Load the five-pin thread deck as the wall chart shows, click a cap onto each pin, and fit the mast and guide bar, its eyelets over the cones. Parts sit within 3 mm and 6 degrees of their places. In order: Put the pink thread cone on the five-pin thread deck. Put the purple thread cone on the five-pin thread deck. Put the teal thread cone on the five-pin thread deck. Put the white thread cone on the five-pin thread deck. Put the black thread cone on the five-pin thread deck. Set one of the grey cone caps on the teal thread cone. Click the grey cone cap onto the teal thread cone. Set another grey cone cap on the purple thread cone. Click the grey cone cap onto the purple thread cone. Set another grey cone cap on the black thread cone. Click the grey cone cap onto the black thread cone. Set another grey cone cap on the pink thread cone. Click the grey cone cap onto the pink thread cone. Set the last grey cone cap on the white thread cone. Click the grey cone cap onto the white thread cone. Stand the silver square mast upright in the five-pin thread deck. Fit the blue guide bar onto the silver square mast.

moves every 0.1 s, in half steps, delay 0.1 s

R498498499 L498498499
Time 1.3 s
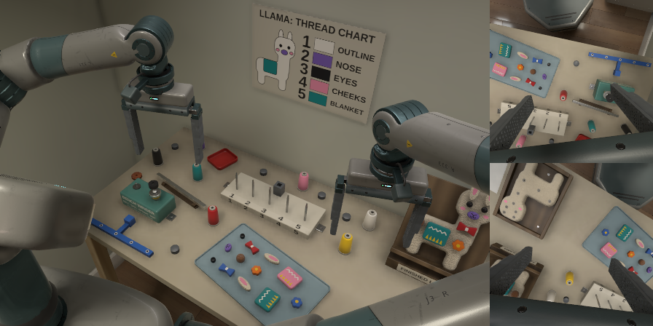C541 R557664381500600500403500524128e584577303 L454648427500600500403500523128e372602431

B502495496
B508483486
B514470476
B516464471
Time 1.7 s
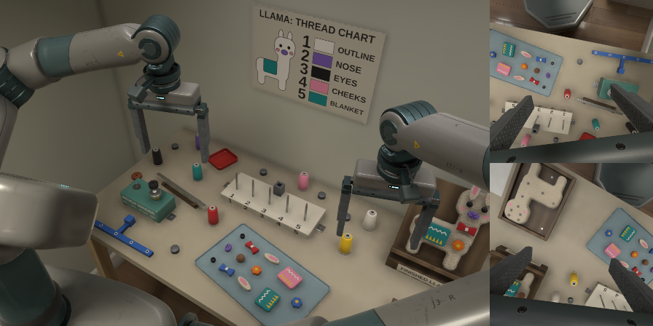C541 R565663378501600500404501527128e591577299 L464648427501600500404501527128e385603434

B515468474
B510480483
hold
hold
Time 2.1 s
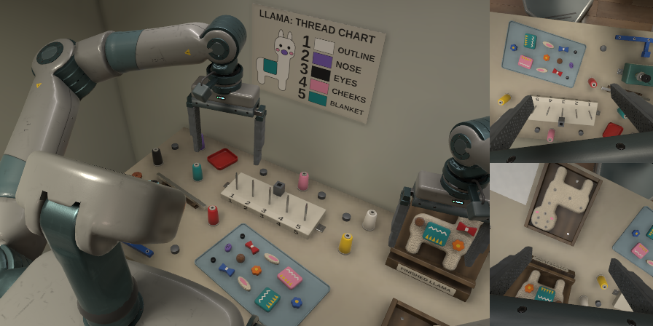C541 R584665372498600500406499533128e601577292 L486649427499600500405499532128e402602439

hold
hold
hold
hold
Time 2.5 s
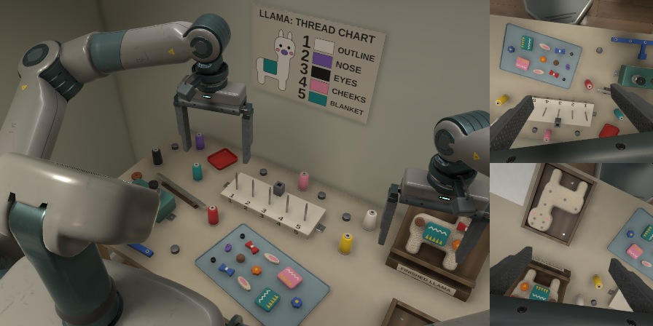C541 R581664373500600500405500532128e600577292 L482648427500600500405500532128e401602438

hold
hold
hold
hold
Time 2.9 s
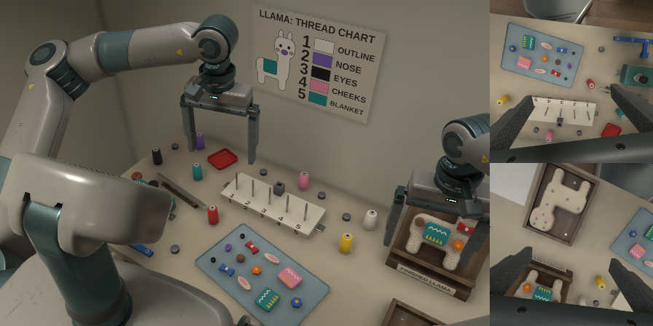C541 R581664373500600500405500532128e601577292 L483648427500600500405500532128e402602438

hold
hold
hold
hold
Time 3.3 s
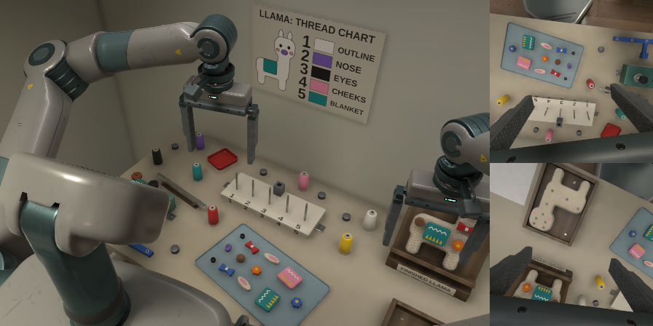C541 R582664373499600500405500532128e601577292 L483648427500600500405500532128e402602438

hold
R499496496500504500500
R503496492502508499500
R506496489502512499500
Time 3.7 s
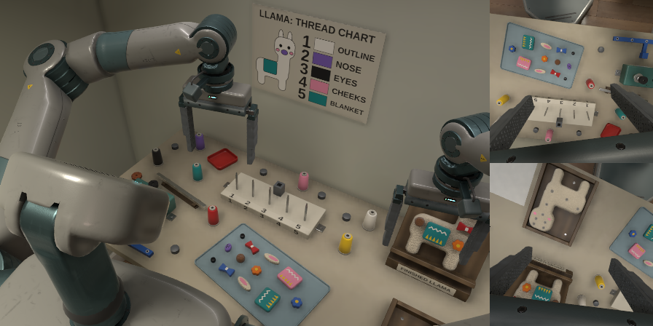C541 R582664372500600500406500534128e601577291 L483648427500600500405500532128e402602438

R509494486501518497500
R512492482503524497500
R516492481503528497500
R519492477504532499500e505514470
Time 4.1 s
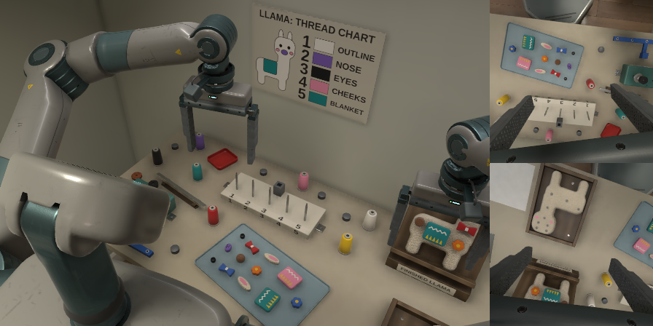C541 R584663370501600501411500545128e601578288 L483648427500600500405500532128e402602438

R521494472504538499500e506518465
R522494470506542498500e506520461
R523494467506546498500e505520459
R523494467506550498500e506522457
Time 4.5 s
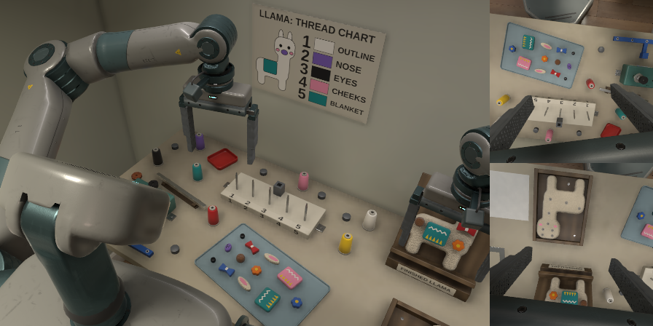C541 R588663366502600504423499563128e602581280 L483648427500600500405500532128e402602438

R525496464506556500500e506526455
R525500464506558500500e507530452
R522502463509562501500e505534453
R520504464509564501500e507540452
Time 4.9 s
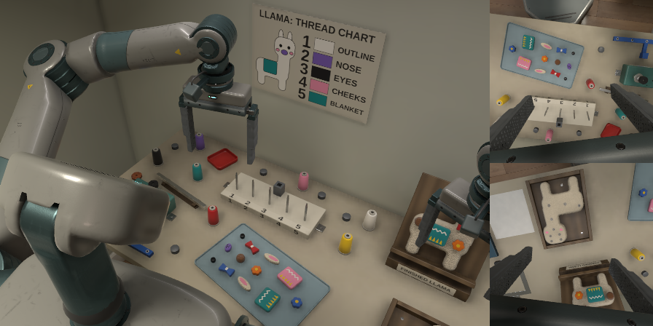C541 R592663360504600507446496584128e603586272 L483648427500600500405500532128e402602438

R518506465510566503500e507544454
R515508468510568504500e508548456
R514510471510568504500e510552460
R509514475511570506500e511556463
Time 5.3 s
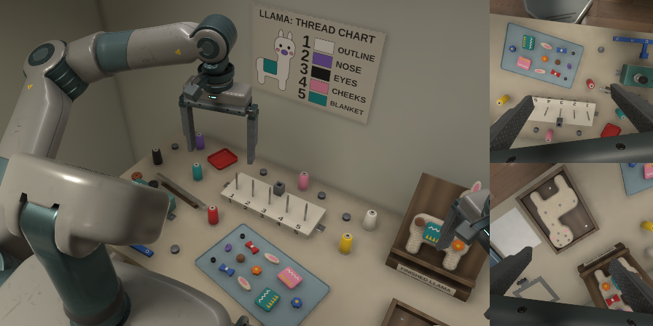C541 R595664355505599511481490598128e604594263 L483648427500600500405500532128e402603438

R508514477511570506500e513562469
R503516481510572509500e514560475
R501518487511572511500e515564479
R497518493513572510500e516566485
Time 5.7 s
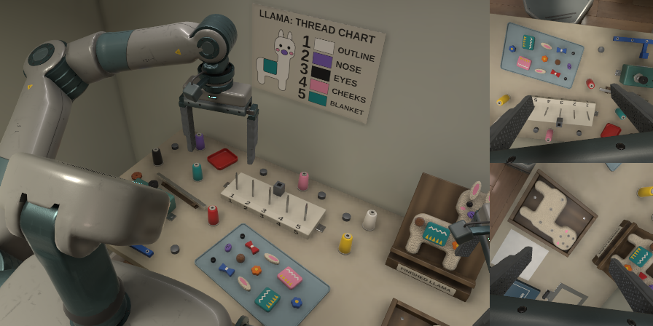C541 R597667352505599515521484596128e605604258 L483648427500600500405500532128e402603438

R495518498513570510500e518570491
R491518504513570512500e518572497
R488516509513568512500e519572505
R488514513513568512500e520572513
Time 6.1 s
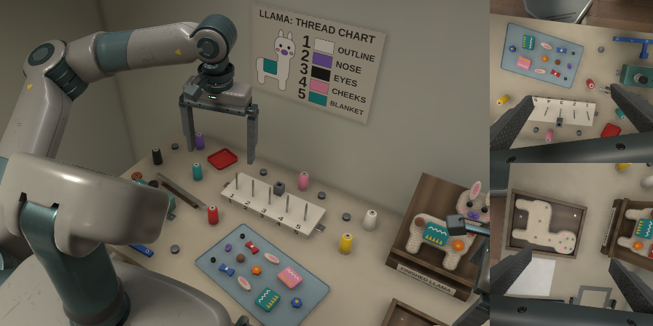C541 R596670353506598520558480579128e608614256 L483648427500600500405500532128e402603438

R486512519513566512500e521566520
R484508524513564512500e522564528
R480506525513562512500e521556530
R480502530513560512500e521552537
